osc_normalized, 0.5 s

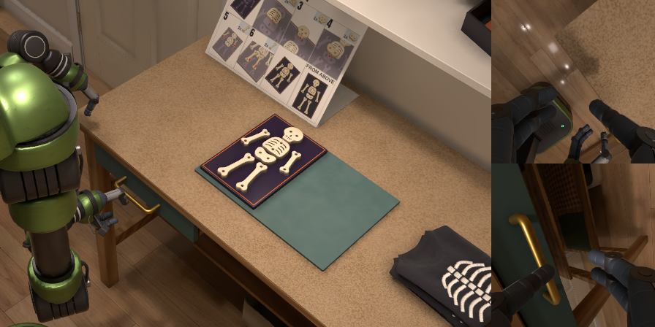R 425 50 715, 71 1 -70, -69 17 -70, 38, tips 0 -29 143, 12 25 149, -12 27 149. L 471 246 887, 10 0 -100, 74 -67 8, 36, tips 0 27 145, 12 -26 147, -12 -26 147. Base. Camera -318 -956 2248, 53 43 -73, 69 -72 7

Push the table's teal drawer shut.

[-0.288, -0.003, 0.174, 0.000, 0.000, 0.000, 0.32, 0.000, 0.024, 0.001, 0.000, -0.007, -0.003, 0.000, -0.005, -0.009, -0.001, -0.001, -0.002, 0.000, 0.000, 0.000, 0.44, 0.000, 0.000, 0.000, 0.000, 0.000, 0.000, 0.000, 0.000, 0.000, -0.003, 0.000, 0.000]
